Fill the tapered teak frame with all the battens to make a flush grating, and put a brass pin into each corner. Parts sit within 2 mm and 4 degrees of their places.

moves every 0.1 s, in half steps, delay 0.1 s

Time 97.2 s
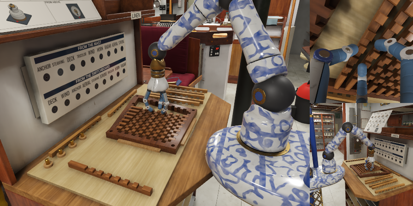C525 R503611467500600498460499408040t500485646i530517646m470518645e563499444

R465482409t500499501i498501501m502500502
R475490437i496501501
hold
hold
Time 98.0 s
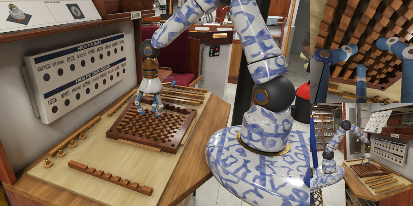C525 R495605448500600499460499409043t500484647i531518646m469518647e560495435

R461490402
R459492396
R459496396500500500500
R458498394
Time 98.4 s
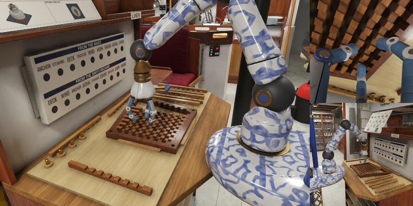C525 R488603430501600499460499409043t500484647i531518646m469518647e555494429

R458500394
R458500394
R459502396
R458504394
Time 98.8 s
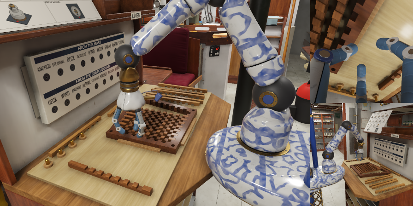C525 R479603408501600500460500409043t500484647i531518646m469518647e546496422

R458506394500500503500
R459508396
R462512399
R464518408
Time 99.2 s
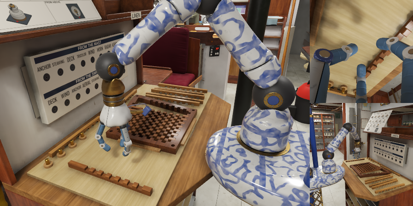C525 R470604386500600500460500409043t500484647i531518646m469518647e535501414

R475526437
R486528468e474524491
R495518491
hold
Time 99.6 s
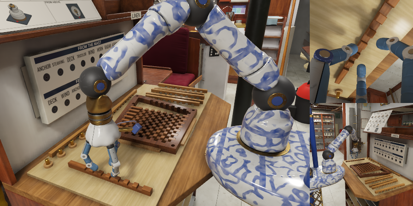C525 R465609372500600500460500408043t500484647i531518646m469518647e527507408

hold
hold
hold
hold
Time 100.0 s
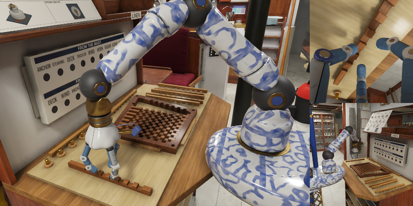C525 R464610372500600500460500408043t500484647i531518646m469518647e526507408

R501508502500502500500
R501516502502502499500
R501520502
R500520500
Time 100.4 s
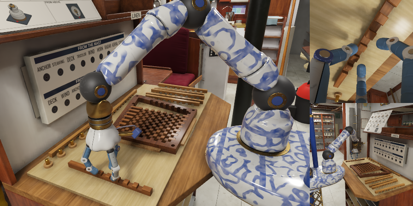C525 R464612372500600500459500409043t500484647i531518646m469518647e526508408

R501522502
R500520500
hold
R500502500
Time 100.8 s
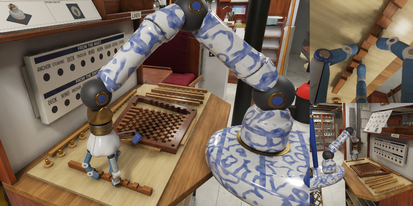C525 R464616372500600500459501409043t500484647i531518646m469518647e524510407

hold
hold
Rt500508500i498499500m502499500
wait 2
Rt500505499
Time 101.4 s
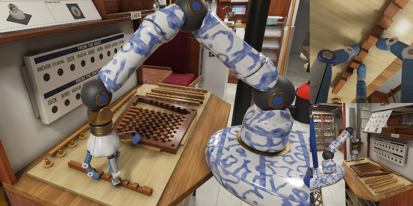C525 R464616372500600500459501409038t500489647i530518646m470518647e524510407

Rt500507498i498497501m502497500
Rt500508496i498496500m503496499
Rt500509495i497494500m504494499
Rt500509493i497493499m504493498
Ri497492498m504492498
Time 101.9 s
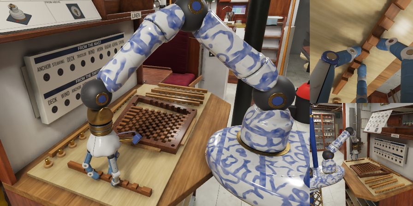C525 R464616372500600500459501409036t500492647i530518647m470518647e524510407

hold
hold
hold
R500482500
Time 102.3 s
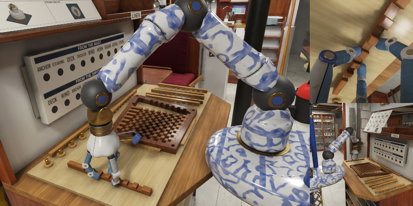C525 R464616372500600500459501409036t500491646i529517647m471518647e524510407

R504466505
R515458530498500501500
R525462560
R531470583498500501500
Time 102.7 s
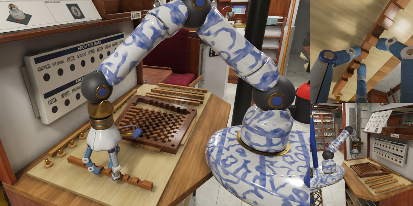C525 R466611374500600500459500409036t500491646i529517647m471518647e527507409

R538482594
R541490601498500501500
R541492601
R540492603497498500500
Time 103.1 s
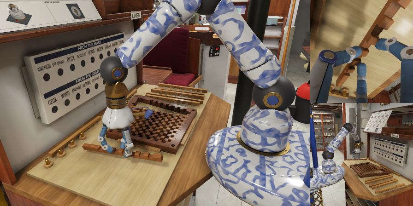C525 R473606393498600499459498409034t500492645i529517647m472517646e539499417

R540494600
R540494603500500500500
R541496601498500501500
R541496601e545494538
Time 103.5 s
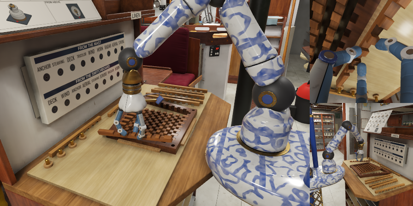C525 R481605414498600497459496409034t500492645i529517647m472517646e549495425

R540498600
R540498603500500500500
R538498601498500501500
R540498600498500501500
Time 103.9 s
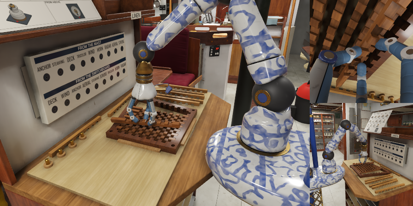C525 R490605435497600496460495409034t500492645i529517647m472517646e558494432

R541500601498500501500
R540502603498500501500
R538504601498500501500
R539506595
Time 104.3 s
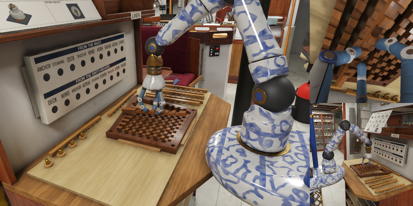C525 R498605456496600494460492409034t500492645i529517647m472517646e565495439

R537508590498500501500
R525514563
R514518535
R504512515t500498503i501502500m498501501
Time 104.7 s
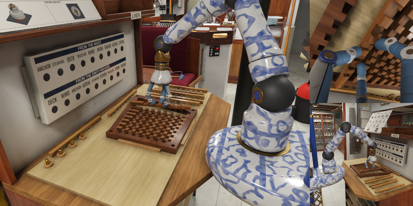C525 R506607474495600492460490409031t500494644i529516646m472516646e570499447

R501504504t500496505i502503500m496502501
Rt500498504m495503501
Rt500498503
Rt500501499i500499500m500500499
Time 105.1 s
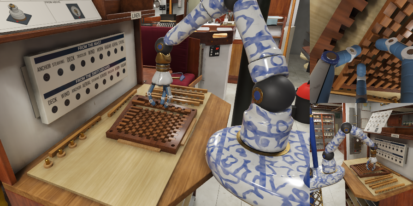C525 R506608475495600492460491409037t500491648i530518646m470518647e569500448

Rt500501498m502499499
hold
Ri499499500
Rt500496499i501501500m499500500
Rt500493500
Ri501501500
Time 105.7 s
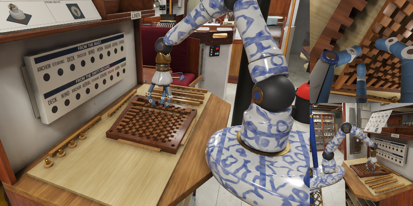C525 R506608475495600492460491409036t500491647i530517646m470517646e569500448

hold
hold
hold
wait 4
R500486500
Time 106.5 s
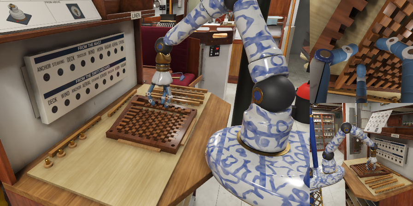C525 R506608475495600492460491409042t500485647i531518646m469518646e569500448

R500474500
R500478500
hold
R500498500
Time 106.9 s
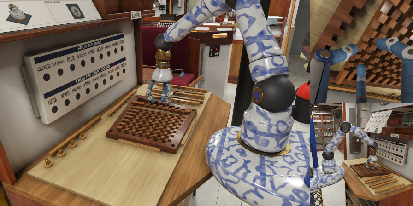C525 R506605475495600493460491409042t500485647i531518646m469518646e570499447

hold
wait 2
R499510496508498494500
R496520493515498490500
R495524491512498492500
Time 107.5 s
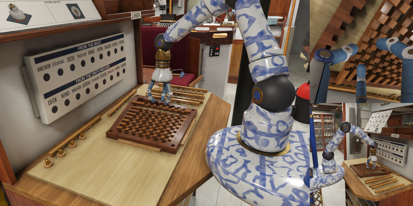C525 R506605475497600494460493408042t500485647i531518646m469518646e569498446

R499522496
R502518499
R498514501
R500510503
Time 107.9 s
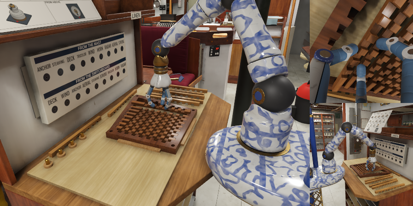C525 R506610474500600499461499408042t500485647i531518646m469518646e566499446

hold
R504502505
hold
hold
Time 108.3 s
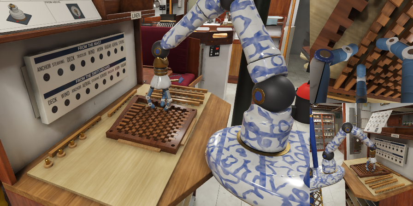C525 R506611475500600499461499408042t500485647i531518646m469518646e566500447

hold
R501490504500508500500
R505480509500520500500
R510478515500540500500
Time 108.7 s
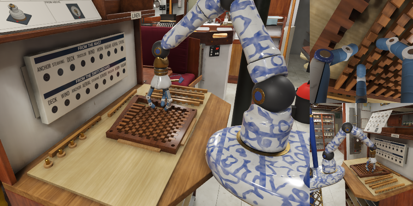C525 R506611475500600499459499409042t500485647i531518646m469518646e566500446

R514482522500560500500
R516486528500572500500
R517488530500576500500
R517490530500576500500
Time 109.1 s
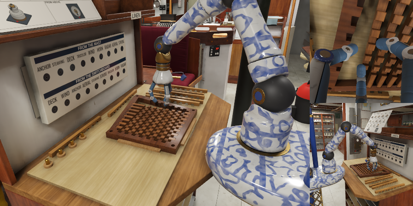C525 R509607480500600500428499431042t500485647i531518646m469518646e566498444

R517492530500576500500
R517494530500576500500
R517494530500576500500
R517494530500576500500
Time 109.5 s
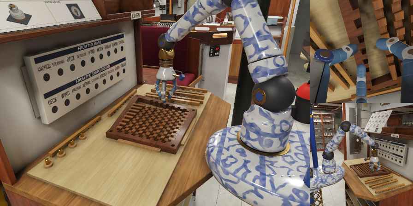C525 R513605486499600500402499479042t500485647i531518646m469518646e566497442

R517496530500576500500
R517496530500576500500
R516496528500576500500
R516498528500576500500
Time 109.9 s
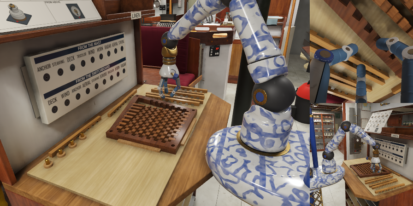C525 R516604492499600501406499534042t500485647i531518646m469518646e564497442

R516498531500576500500
R516498531500576500500
R517500530500576500500
R517500530500578500500e494506508
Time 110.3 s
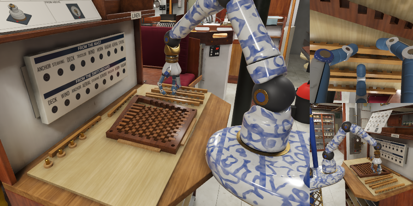C525 R520604498499600501437499578042t500485647i531518646m469518646e562498442

R517502530500578500500e494508508
R519502531502578499500e491510508
R516506528502574499500
R516508528500574500500
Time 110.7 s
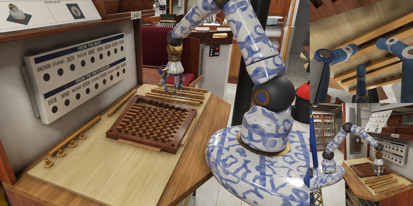C525 R524604505500600501488499599042t500485647i531518646m469518646e560500444

R515512527500570500500
R511520519500548500500
R505524509500526500500
R503518503
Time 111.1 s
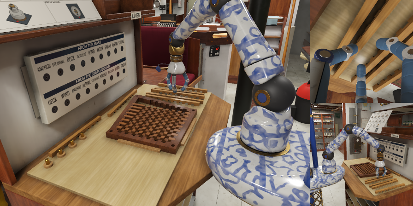C525 R527607510501600501534498594042t500485647i531518646m469518646e558502446

hold
hold
hold
R497508500
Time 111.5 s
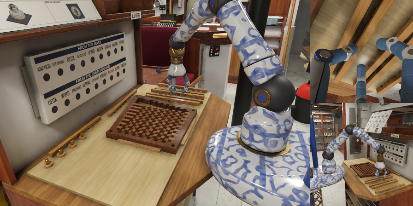C525 R527609510501600501538498592042t500485647i531518646m469518646e557503447

R496518501
R497524500
R498522501
R501516502
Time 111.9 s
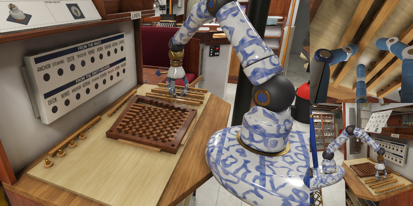C525 R526613510501600501538498592042t500485647i531518646m469518646e556505448

R501510504
R504510505
R501508504
R501504502
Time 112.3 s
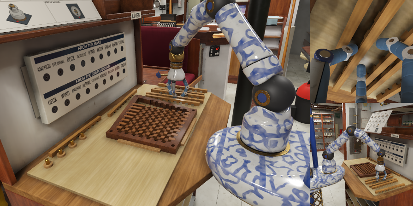C525 R527615511501600501538498592042t500485647i531518646m469518646e555506449

hold
R500500500
hold
Rt500507499i499499500m502499500
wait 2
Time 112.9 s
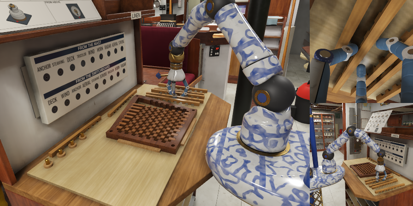C525 R527616511501600501538498592041t500486647i531518646m469518646e555507450

Rt500506499i499499500m502499500
Rt500508499i498498500m503498501
Rt500510498i497497500
Rt500511497i497495500m503496500
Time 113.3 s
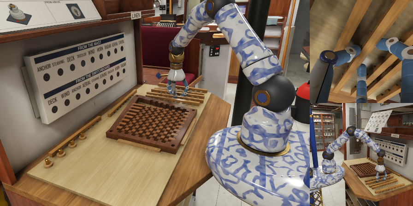C525 R527615511501600501538498592037t500491647i530518647m470518647e555507450

Rt500510496i497493500m503493499
Rt500509494i496491499m503491498
hold
hold
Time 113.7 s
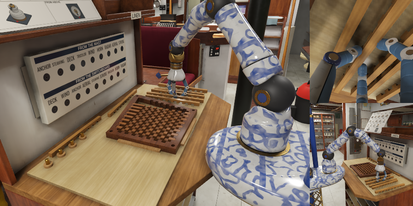C525 R527615511501600502538498592036t500493648i529519648m471519648e555506450

hold
hold
R500482500
R497466497500498500500
R481454477502480499500
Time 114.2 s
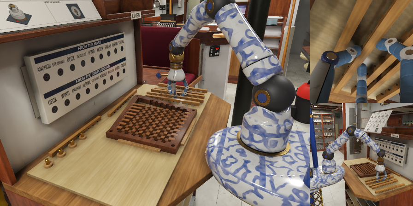C525 R527614511501600501538498592035t500492647i529518648m471518647e556506449

R460454456502458499500
R441464437499440498500
R431478428499430498500
R428488425499426498500
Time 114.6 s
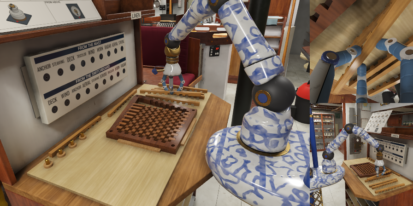C525 R519606503501600502513498599035t500492647i529518648m471518647e556501443

R426490421499426498500
R428492422500426500500
R428496422500426500500
R427498423500426500500
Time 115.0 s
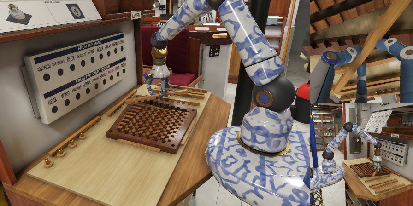C525 R504604488501600502461498592035t500492647i529518648m471518647e553499437

R428500425500428500500
R431506428500430500500
R437510432500434500500
R454516452500454500500
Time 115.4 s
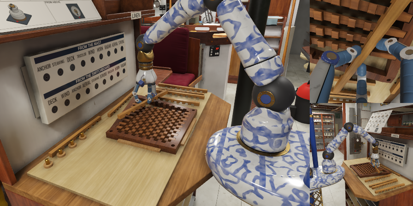C525 R489604472500600503420498560035t500492647i529518648m471518647e549499434

R474520472500474500500
R491514489500490500500
hold
hold
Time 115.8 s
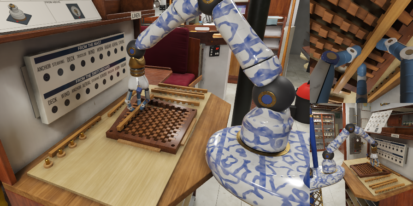C525 R482608465500600503408499539035t500492647i529518648m471518647e545501433

R500498500
hold
R500500500498500501500
R503502500500498503500
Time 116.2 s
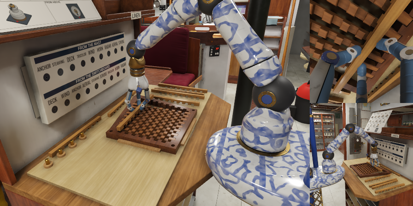C525 R482608465500600503408499539035t500492647i529518648m471518647e545501433

R504502499
R502502499500500503500
R500506500e502502509
R500510500500500500500e499504508
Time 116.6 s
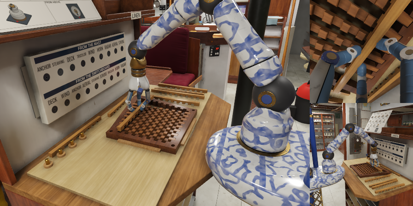C525 R482608465498600503408497539035t500492647i529518648m471518647e546501433

R499508498
R499504496
R499506496
R499510498498500501500
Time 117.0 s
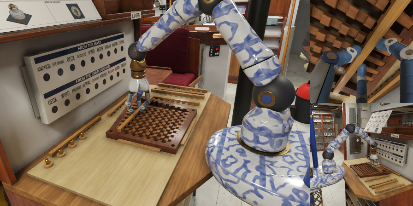C525 R482610464498600503408497539035t500492647i529518648m471518647e546502435

R498512501496500501500
R498512504
R498510504498500501500
R497506503
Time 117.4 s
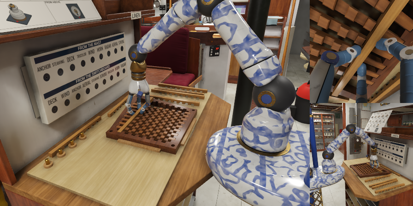C525 R482612464498600501408498539035t500491647i529517648m472517647e545503436

R498504501t500502498i501499498m498500499
Rm497499500
Rt500504497i502499497m496499500
Rt500506496i501498497
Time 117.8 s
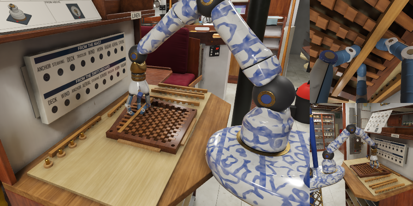C525 R482613464498600501408497539037t500490647i530518646m470518646e545503436

R500498500t500508496i501498498m498498500
R502498499t500510496i500497500m499497500
hold
R500500500497500500500
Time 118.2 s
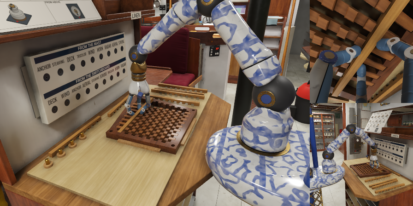C525 R482613464498600501408497539038t500491646i531518645m469518647e545503436

R498502501
R498504501496500501500t500501501i498497503m503497500
R500504503493500504500t500501500i495495502m504496499
R500502503493500504500i494493502m505495499
